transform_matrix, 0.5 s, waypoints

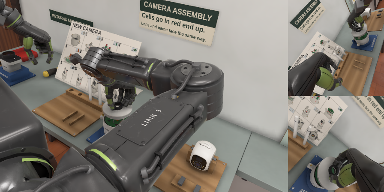R 436 136 147, 1 -1 -100, 98 21 1, 28, tips 15 23 124, 21 66 126, 4 65 126, -12 59 122, -28 61 109. L 314 406 236, 0 1 -100, -92 39 0, 15, tips 15 -26 124, 15 -68 126, 6 -43 74, -10 -40 66, -21 -39 60. Base. Camera 26 -361 608, 61 56 -55, 71 -70 7
right matrix: -0.208 0.978 0.007 0.436 0.978 0.208 -0.009 0.136 -0.010 0.005 -1.000 0.147; gripper: 0.028; thumb: 0.015 0.023 0.124; index: 0.021 0.066 0.126; middle: 0.004 0.065 0.126; ring: -0.012 0.059 0.122; little: -0.028 0.061 0.109
left matrix: -0.387 -0.922 -0.001 0.314 -0.922 0.387 0.008 0.406 -0.007 0.004 -1.000 0.236; gripper: 0.015; thumb: 0.015 -0.026 0.124; index: 0.015 -0.068 0.126; middle: 0.006 -0.043 0.074; ring: -0.010 -0.040 0.066; little: -0.021 -0.039 0.060
base: 0.000 0.000 0.000

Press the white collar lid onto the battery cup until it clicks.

right matrix: -0.215 0.977 0.018 0.436 0.977 0.214 0.018 0.136 0.014 0.022 -1.000 0.144; gripper: 0.013; thumb: 0.017 0.038 0.121; index: 0.020 0.054 0.123; middle: 0.004 0.060 0.124
left matrix: -0.387 -0.922 -0.001 0.313 -0.922 0.387 0.006 0.407 -0.005 0.004 -1.000 0.236; index: 0.015 -0.068 0.125; middle: 0.006 -0.044 0.075
